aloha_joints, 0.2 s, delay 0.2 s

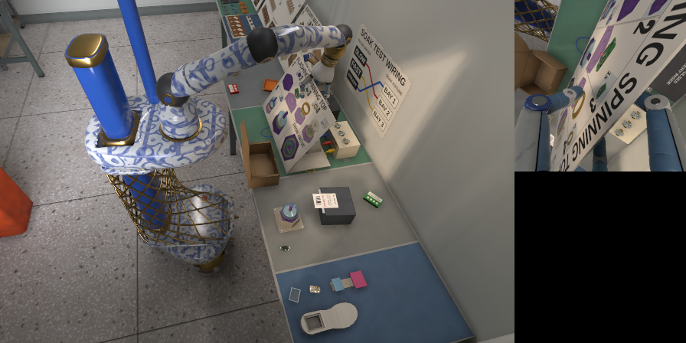R joints 12 53 48 67 -32 87 22, 566 119 1024, -23 -3 -97, 96 18 -24, 53, tips 0 -37 147, 29 16 146, -29 16 147. Torso joints 584. Base. Camera 273 -845 1808, 6 60 -80, 100 -5 4
[0.201, 0.934, 0.836, 1.166, -0.566, 1.523, 0.385, 0.38, 0.000, -0.037, 0.147, 0.029, 0.016, 0.146, -0.029, 0.016, 0.147, 0.584, 0.000, 0.000, 0.000]

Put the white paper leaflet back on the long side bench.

[0.201, 0.934, 0.836, 1.166, -0.566, 1.523, 0.385, 0.35, 0.000, -0.034, 0.147, 0.028, 0.016, 0.146, -0.028, 0.017, 0.147, 0.584, 0.000, 0.000, 0.000]
